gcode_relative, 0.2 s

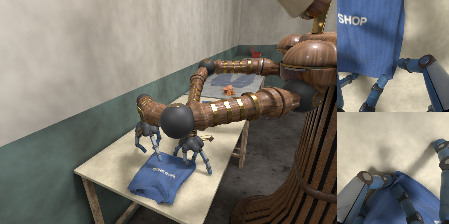R 507 203 820, 0 0 -100, 26 97 0, 1, tips 0 -13 176, 116 0 177, 1 8 172, -116 0 177. L 737 254 893, 0 0 -100, 59 81 0, 35, tips 0 27 179, 146 0 157, 0 -28 179, -143 0 160. Base. Camera 219 1002 1492, 42 -82 -39, -90 -43 -6

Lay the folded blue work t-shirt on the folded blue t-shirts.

T1 G91 G1 X0.0 Y0.0 Z0.0 A0.0 B0.0 C0.0 S0.0
T2 G91 G1 X0.4 Y-11.9 Z-3.0 A0.0 B0.1 C4.4 S35.7
